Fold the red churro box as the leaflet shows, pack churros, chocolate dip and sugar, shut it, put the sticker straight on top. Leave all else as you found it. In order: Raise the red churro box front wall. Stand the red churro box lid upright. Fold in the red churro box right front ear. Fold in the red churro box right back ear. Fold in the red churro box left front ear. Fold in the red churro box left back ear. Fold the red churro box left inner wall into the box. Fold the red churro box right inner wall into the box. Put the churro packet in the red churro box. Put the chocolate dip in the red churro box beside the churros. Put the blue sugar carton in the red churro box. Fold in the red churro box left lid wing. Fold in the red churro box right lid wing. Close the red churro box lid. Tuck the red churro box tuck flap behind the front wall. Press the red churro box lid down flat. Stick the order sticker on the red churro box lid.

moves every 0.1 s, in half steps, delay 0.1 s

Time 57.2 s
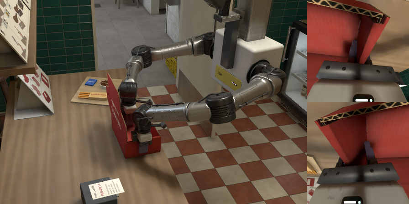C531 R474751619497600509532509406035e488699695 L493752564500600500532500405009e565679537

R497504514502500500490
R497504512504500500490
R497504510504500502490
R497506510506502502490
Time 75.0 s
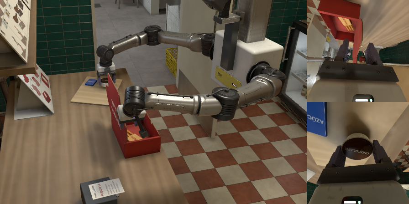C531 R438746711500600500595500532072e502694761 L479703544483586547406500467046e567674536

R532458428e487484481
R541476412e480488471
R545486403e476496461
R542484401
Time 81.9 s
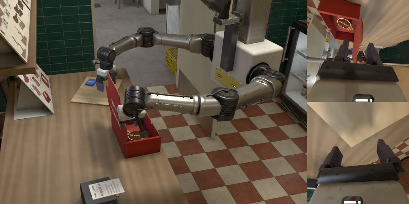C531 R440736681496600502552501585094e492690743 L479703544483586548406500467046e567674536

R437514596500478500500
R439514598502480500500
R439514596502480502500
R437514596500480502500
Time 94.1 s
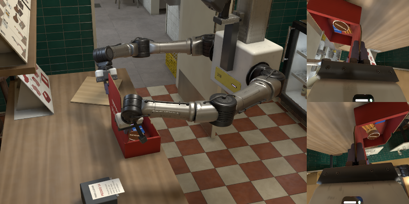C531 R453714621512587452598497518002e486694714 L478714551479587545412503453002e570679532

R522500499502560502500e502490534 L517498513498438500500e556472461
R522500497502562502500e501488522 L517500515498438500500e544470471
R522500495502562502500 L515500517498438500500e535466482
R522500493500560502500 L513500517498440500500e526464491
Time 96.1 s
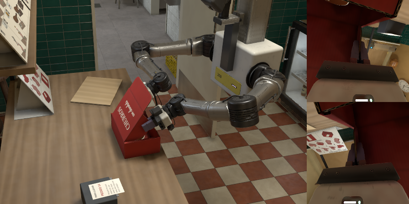C531 R475724618414542472530498405002e486699708 L494724566415541468536503407002e583675524

R510522503493498522500e504522498 L508520502489502521500
R508518502495500518518e502518496 L506516502493500516500
R504512502497500510500 L502508502
hold
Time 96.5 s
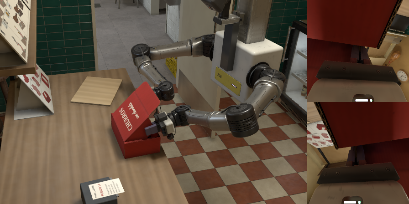C531 R477728619408524469532499405002e487703707 L496728567408523467534502406002e583684523

hold
hold
hold
R504500502
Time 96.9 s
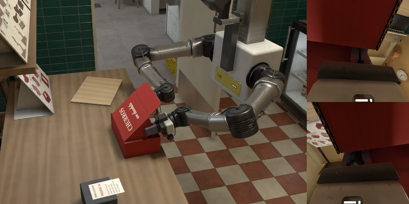C531 R477729619408522469532498405020e487704707 L496728567408523467534502406002e583684523

R525494509
R549488517502498500500
R569480520506494498500e500492492
R575476520512490495500e497484490
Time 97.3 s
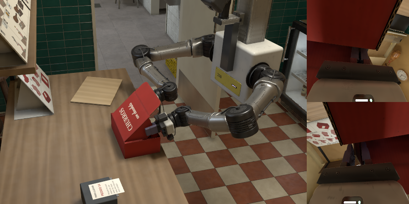C531 R483727621408523468532499405020e487704707 L496728567408523467534502406002e583684523

R565476510526478491500e496466496
R548480501539466486500
R538482496545460483500
R536482494545460483480
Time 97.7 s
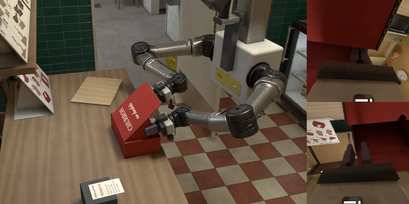C531 R496723623415535460547512412020e486698707 L496728567408523467534501406002e583684523

R533482488545460483500
R529482482545458481500
R525484479545460481500e502434494
R521484475545460483500e501438488
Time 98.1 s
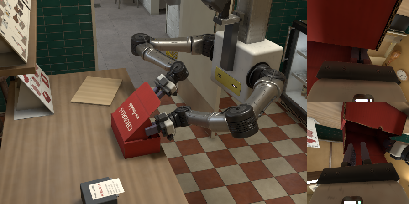C531 R504719621438562453575531442009e486683709 L496729567408523467534501406002e583684523

R516486469545460483500
R514486465545460481500
R514486465545460481500
R512484467545458481500
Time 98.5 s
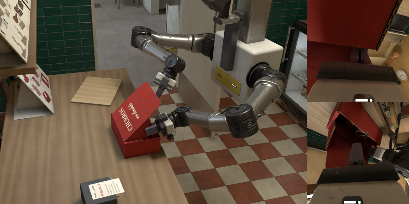C531 R507716615456581460590535473000e486675704 L496729567408523467534501406002e583684523

R512486467545458481500
R512484467545460483500
R510486467543460484500
R506486466539462484500
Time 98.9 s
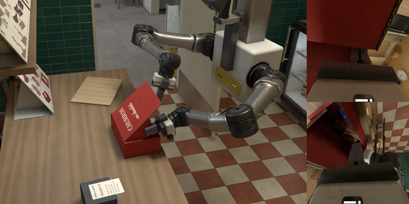C531 R510713608477595480596525512000e489669693 L496729567408523467534501406002e583684523

R497492454526476491500
R491498446
R492502462
hold
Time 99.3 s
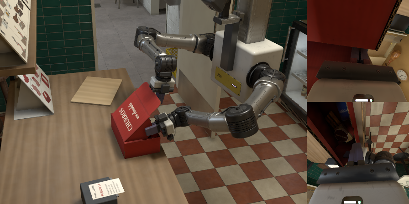C531 R509711597487599496593514533000e493668677 L496729567408523467534501406002e582684523

hold
hold
hold
hold
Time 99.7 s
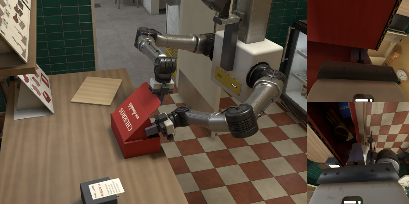C531 R509711597487599495593514533000e493668677 L496729567408523467534501406002e582684523

R500508500 L500502500500500502518
R498514498
R498518498 L500500500
R498514498500502500500 L504498502
R498510500 L527494510
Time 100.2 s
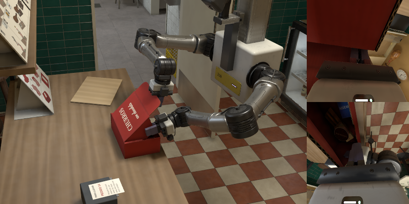C531 R509713596487599495593514533000e493669677 L496729567408522467534501406008e583684523

L551488515500500498500
L571480510496506494500e539478480
R500504500 L574474496493514488480e564462470
R500504500 L548476459487526477500e596444462
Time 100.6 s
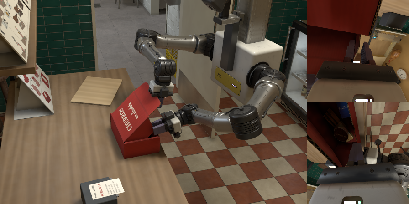C531 R509714596486599495594515532000e493669677 L507726569408524469531499405020e591680519

L510482429480540467500e612444466
L462486432478546463500e575446482
L429494452478548461500e512452505
L404498471478548461500e456434529
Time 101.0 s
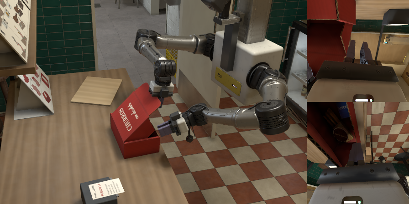C531 R509715596486599495594515532000e493670677 L508723558409540487506483402012e606672514

L401498480480544463500e417400559
L429496488487530475500
L461494492491516486500
L482502495496510492500
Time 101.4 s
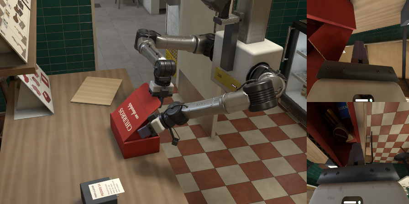C531 R509715596486599495594515532000e493670677 L489722553421561506472473408000e593655524

L484502497496508492500
L482502497496508492500e468466538
L482500495496508492500e474476530
L484502495496508492500e479490519
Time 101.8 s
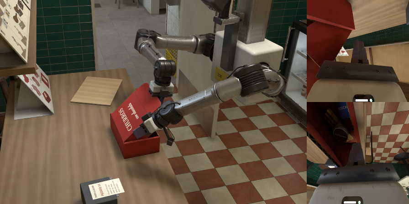C531 R509715596486599495594514532000e493670677 L485722552425566509464471411000e586646532

L482500497496508492500e481500513
L478500497494508494500e486514503
L478498497494508494500e491526490
L476502501493512490500e491544482
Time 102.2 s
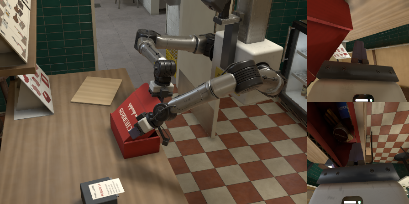C531 R509715596486599495594514532000e493670677 L481722551429569511457470415000e582646534

L457508514489524479500e469572488
L440516529482536469500
L437522554480544465500
L442528577478546463500
